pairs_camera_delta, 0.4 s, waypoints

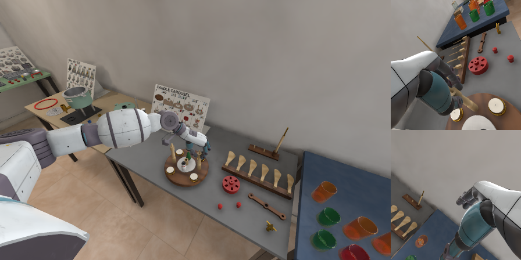R 555 -32 372, 0 74 67, 31 -64 71, 119, tips 21 -14 152, 30 130 154, 6 130 155. L 18 123 807, 11 72 69, -99 5 10, 12, tips 22 -41 152, 34 -73 154, 9 -74 154. Base. Head 18 42. Camera 1556, 0 -74 -67

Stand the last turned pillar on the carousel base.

R: position x=+0 y=+0 z=-1 rotation rx=+0.1 ry=-0.1 rz=+0.1 thumb thumb_x=+0 thumb_y=+0 thumb_z=+0 | L: position x=+0 y=+1 z=+1 rotation rx=+0.5 ry=+0.0 rz=-0.3 grip=+7 thumb thumb_x=+0 thumb_y=+4 thumb_z=+0 index index_x=+0 index_y=-4 index_z=+0 middle middle_x=+0 middle_y=-4 middle_z=+0 | base forward=+0 left=+0 turn_left=+0.0
